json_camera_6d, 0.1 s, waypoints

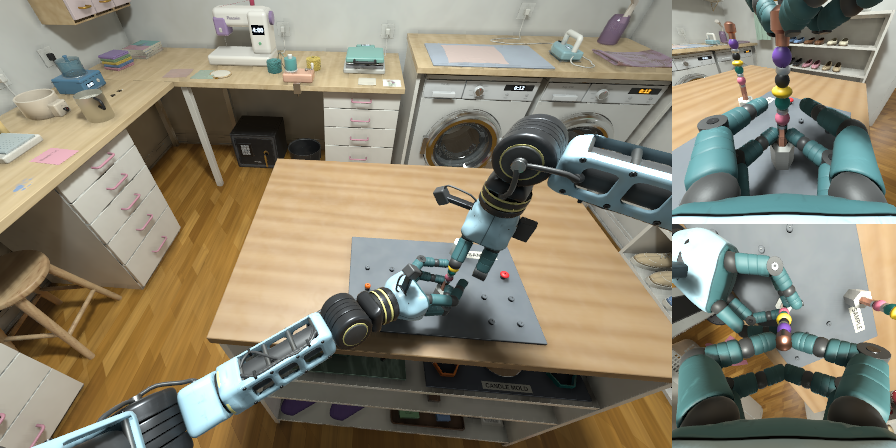R 230 65 508, 0 69 72, 56 -60 57, 9, tips 19 -13 107, 19 13 108, -19 5 107, -19 -5 106. L 215 107 563, 90 -23 37, 42 65 -63, 32, tips 19 24 131, 19 -24 131, -19 -13 129, -19 9 128. Base. Camera 562, 0 -69 -72
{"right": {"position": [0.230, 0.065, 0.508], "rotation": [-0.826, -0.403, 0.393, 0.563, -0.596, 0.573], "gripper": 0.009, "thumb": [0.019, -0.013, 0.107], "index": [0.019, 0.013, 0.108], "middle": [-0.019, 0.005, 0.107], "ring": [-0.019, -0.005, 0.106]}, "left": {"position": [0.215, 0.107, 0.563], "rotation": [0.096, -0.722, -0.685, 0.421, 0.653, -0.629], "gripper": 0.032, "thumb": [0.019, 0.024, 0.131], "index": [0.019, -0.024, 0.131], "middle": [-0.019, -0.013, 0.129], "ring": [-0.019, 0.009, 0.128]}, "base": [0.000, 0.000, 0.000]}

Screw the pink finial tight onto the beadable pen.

{"right": {"position": [0.217, 0.070, 0.501], "rotation": [-0.106, -0.713, 0.693, 0.994, -0.077, 0.072], "gripper": 0.000, "thumb": [0.019, -0.002, 0.098], "index": [0.019, -0.006, 0.092], "middle": [-0.019, -0.010, 0.092], "ring": [-0.019, 0.010, 0.092]}, "left": {"position": [0.215, 0.108, 0.563], "rotation": [0.098, -0.726, -0.681, 0.422, 0.650, -0.632], "gripper": 0.032, "thumb": [0.019, 0.024, 0.131], "index": [0.019, -0.024, 0.131], "middle": [-0.019, 0.002, 0.122], "ring": [-0.019, -0.004, 0.121]}, "base": [0.000, 0.000, 0.000]}
